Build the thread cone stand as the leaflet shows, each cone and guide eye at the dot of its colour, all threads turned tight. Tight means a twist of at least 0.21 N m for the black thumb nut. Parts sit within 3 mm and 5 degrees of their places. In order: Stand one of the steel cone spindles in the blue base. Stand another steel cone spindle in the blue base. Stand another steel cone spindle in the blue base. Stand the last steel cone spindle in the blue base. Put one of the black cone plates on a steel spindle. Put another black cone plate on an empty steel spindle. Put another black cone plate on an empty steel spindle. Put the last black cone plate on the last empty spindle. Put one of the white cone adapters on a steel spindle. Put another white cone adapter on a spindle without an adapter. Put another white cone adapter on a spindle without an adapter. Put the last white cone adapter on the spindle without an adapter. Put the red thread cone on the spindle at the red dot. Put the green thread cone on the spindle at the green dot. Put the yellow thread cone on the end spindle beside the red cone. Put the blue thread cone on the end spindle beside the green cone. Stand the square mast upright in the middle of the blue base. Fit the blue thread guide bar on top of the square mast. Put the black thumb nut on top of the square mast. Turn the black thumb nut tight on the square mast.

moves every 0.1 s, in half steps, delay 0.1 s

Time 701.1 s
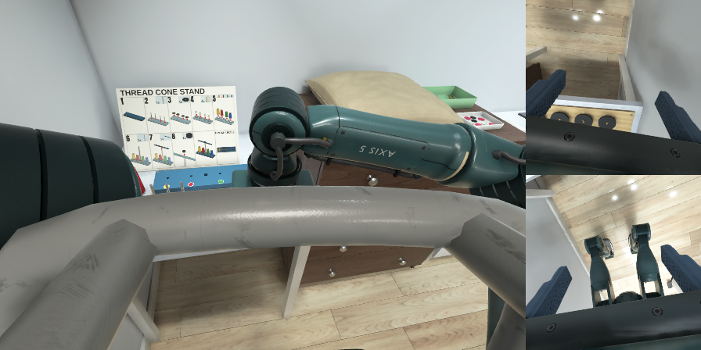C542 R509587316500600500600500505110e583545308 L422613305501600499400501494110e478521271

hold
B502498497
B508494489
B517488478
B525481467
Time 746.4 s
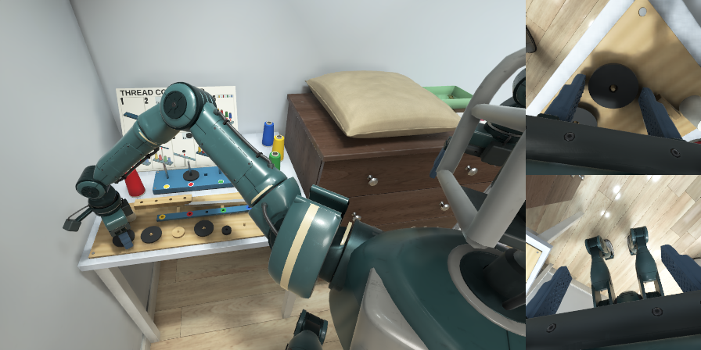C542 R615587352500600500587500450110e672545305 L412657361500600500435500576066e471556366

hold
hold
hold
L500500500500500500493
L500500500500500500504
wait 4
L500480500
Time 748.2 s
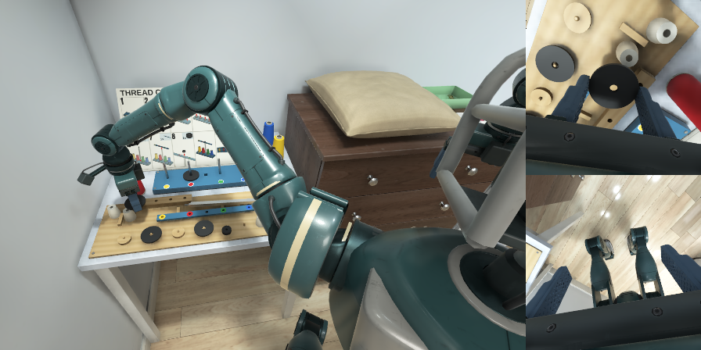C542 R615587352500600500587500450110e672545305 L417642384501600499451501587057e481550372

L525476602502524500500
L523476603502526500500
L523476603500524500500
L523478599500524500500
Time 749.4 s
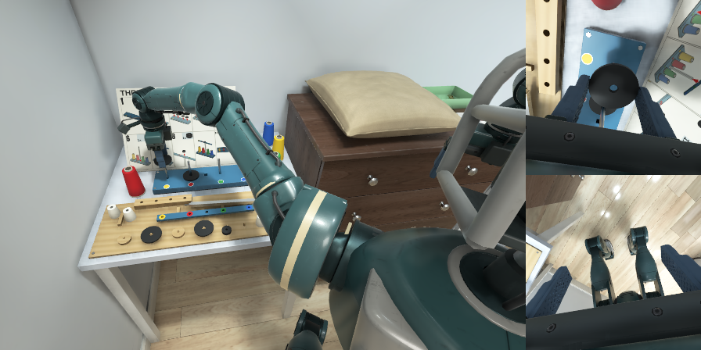C542 R615587352500600500587500450110e672545305 L426636423500600500481500598057e484561380

L500506500
L498514500
L498520500
L500524500
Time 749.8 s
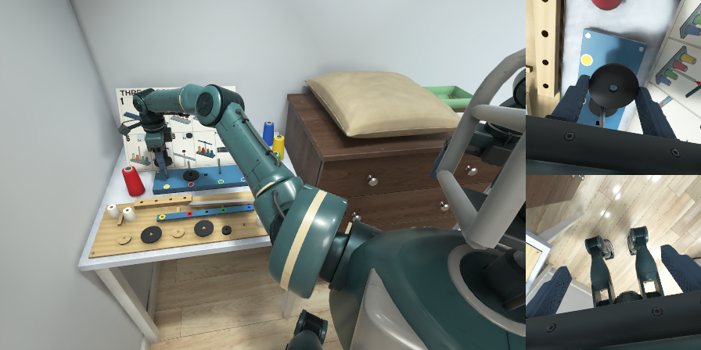C542 R615587352500600500587500450110e672545305 L425638423500600500481500598057e483562380

L500540500
L500556500
L500562500
L500556500
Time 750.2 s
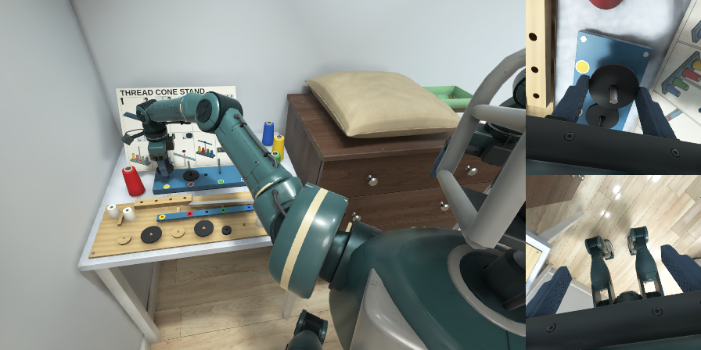C542 R615587353500600500587500450110e672545305 L425648423500600500481500598057e482568381

L500542500
L500526500
L500512500
hold
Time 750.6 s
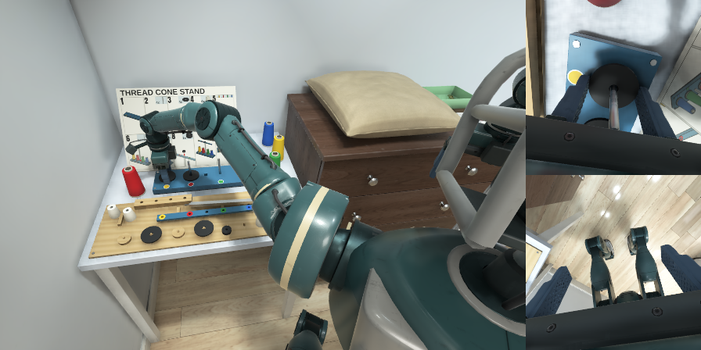C542 R615587352500600500587500450110e672545305 L425655423500600500481500598057e481572382

hold
hold
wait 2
L500500500500500500510
L500500500500500500509
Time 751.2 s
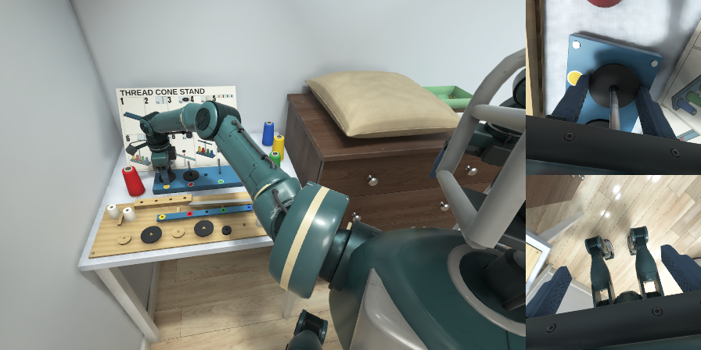C542 R615587352500600500587500450110e672545305 L425655423500600500481500598057e481572381

hold
hold
L500490500
L500470500
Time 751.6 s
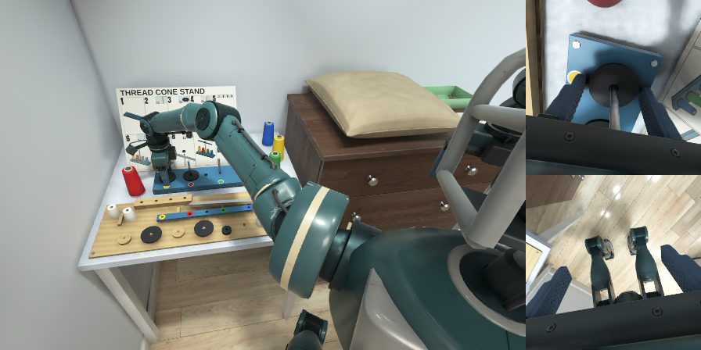C542 R615587352500600500587500450110e672545305 L425655423500600500481500598066e481572381

L500444500500502500500
L500420498
L503410482500508500500
L503412458500516500500
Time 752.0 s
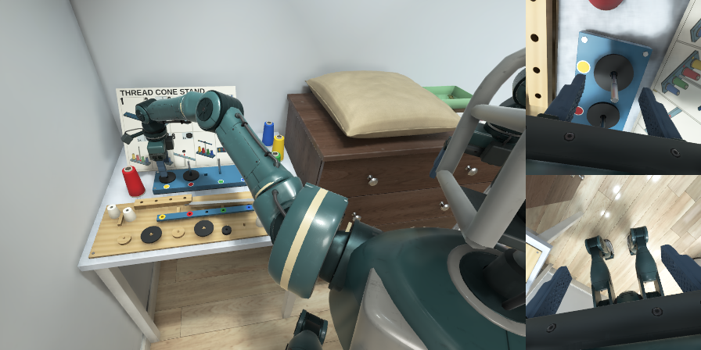C542 R615587353500600500587500450110e672545305 L425642423500600500482500598066e483566381

L503440432500524500500
L504476414498532500500
L505510403498536500500e506440466
L507528401498536500500
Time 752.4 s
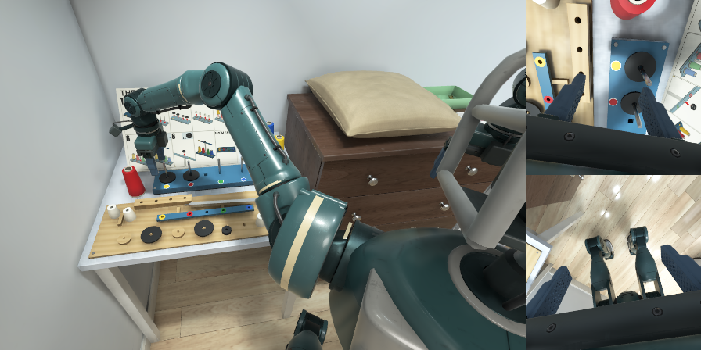C542 R615587352500600500587500450110e672545305 L426632408500600500502500600066e488550376

L507538401498536500500
L507538401498538500500
L507540401500538500500e488480475
L507538403500538500500e493492488
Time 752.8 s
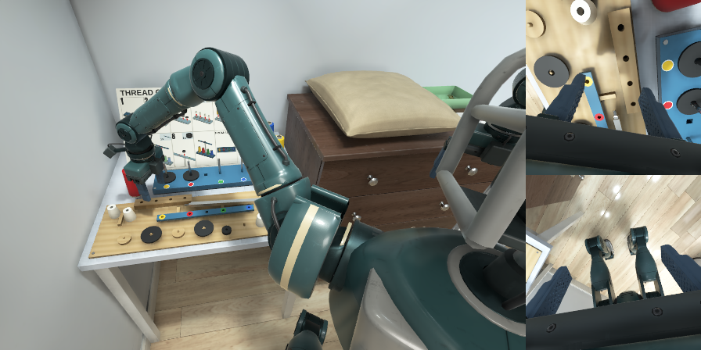C542 R615587353500600500587500450110e672545305 L428639387500600500528500596066e486541369

L507538403498536500500e496502498
L507536407498536500500e492508503
L505536423498530500500e490514507
L503536452500518500500e486518505
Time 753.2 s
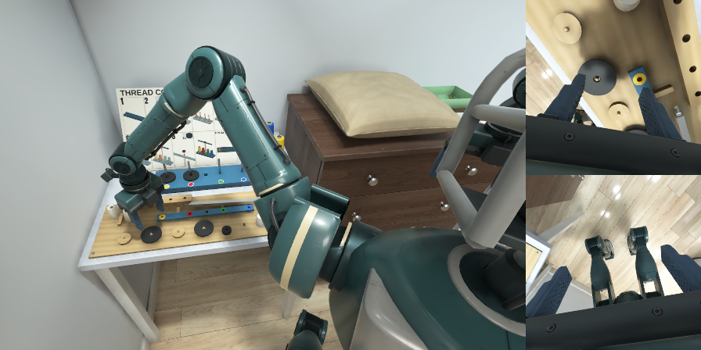C542 R615587352500600500587500450110e672545305 L430648366501600500553500585066e484541367

L500528478500508500500
L502514494
hold
hold
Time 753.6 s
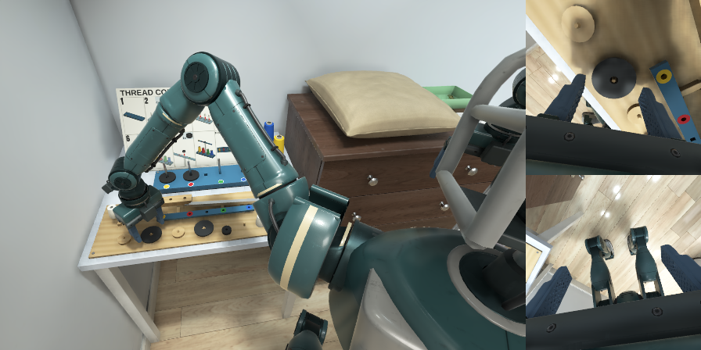C542 R615587352500600500587500450110e672546305 L430652363501600500556500583066e482543367

hold
L498510500
L498522502498502500500
L500528502
L500524500
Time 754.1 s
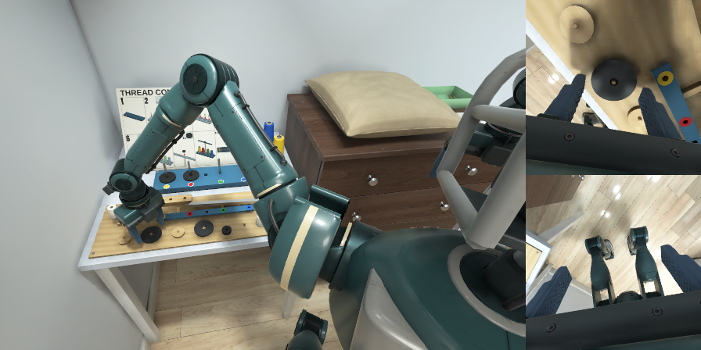C542 R615587352500600500587500450110e672545305 L430654363501600500557500582066e481544368

hold
L500504500
hold
L500500500500500500486
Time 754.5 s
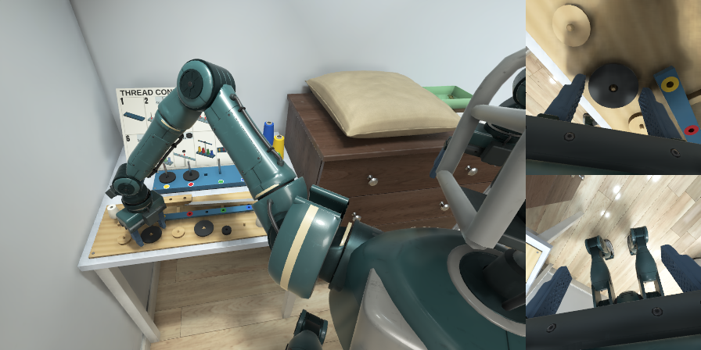C542 R615587352500600500587500450110e672545305 L430657363500600499557500582066e480546368

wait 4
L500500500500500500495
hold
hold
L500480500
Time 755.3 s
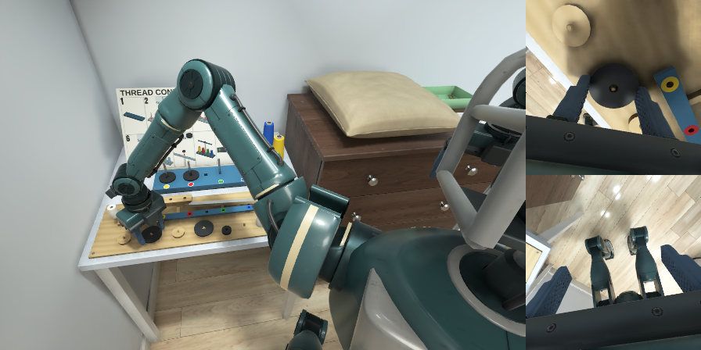C542 R615587352500600500587500450110e672545305 L430657363501600499557500582056e480546368

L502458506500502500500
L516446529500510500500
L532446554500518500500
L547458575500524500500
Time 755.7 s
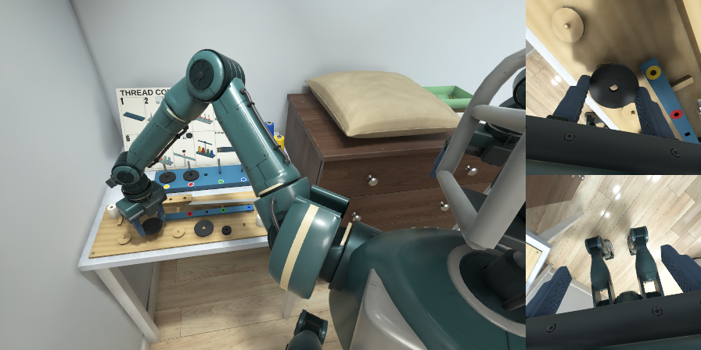C542 R615587352500600500587500450110e672545305 L432649367500600499561500579056e485542368

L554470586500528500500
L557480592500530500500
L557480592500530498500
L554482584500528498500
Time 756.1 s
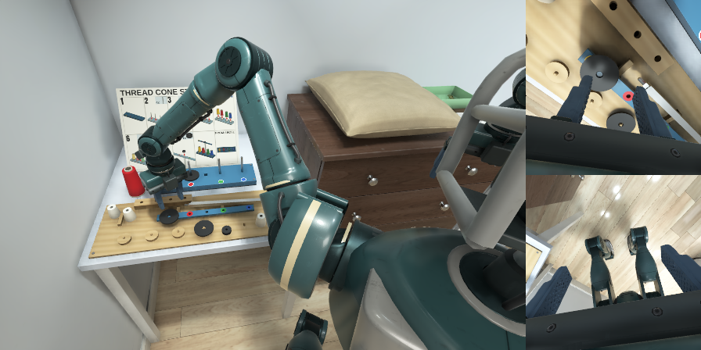C542 R615587352500600500587500450110e672545305 L443643385500600499576501565051e497538372

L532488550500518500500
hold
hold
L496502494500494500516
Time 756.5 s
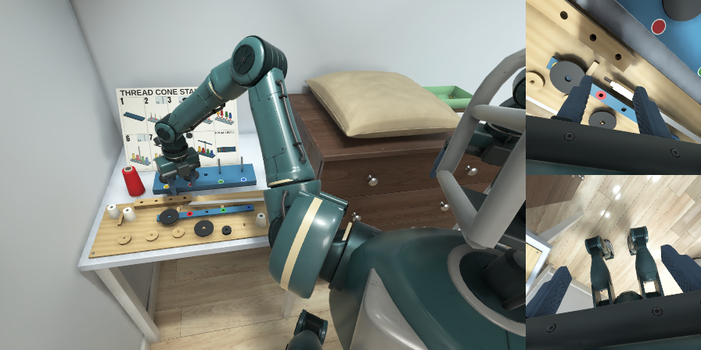C542 R615587352500600500587500450110e672545305 L449640394500600498582501557051e504538375

L493506486500486500500
L488510479500476500500
L482512471500468500500
L480512469500464500500
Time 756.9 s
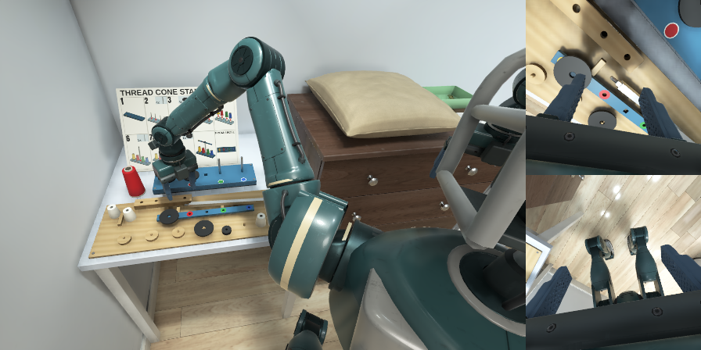C542 R615587352500600500587500450110e672545305 L447642391500600498575501567067e503538375

L480514467502464500500
L480514467502464500500
L482514467500464500500
L482512469500464500500
